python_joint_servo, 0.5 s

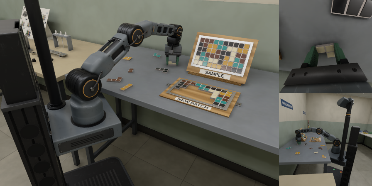R joints -19 54 49 0 77 -41, 636 204 21, 0 0 -100, -87 49 0, 48. Torso joints 381. Base. Camera -66 -810 500, 37 79 -50, 90 -43 -1
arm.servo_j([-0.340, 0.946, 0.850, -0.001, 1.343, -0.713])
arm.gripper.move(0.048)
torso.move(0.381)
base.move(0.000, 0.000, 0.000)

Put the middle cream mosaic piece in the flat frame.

arm.servo_j([-0.298, 0.655, 1.247, -0.002, 1.236, -0.665])
arm.gripper.move(0.038)
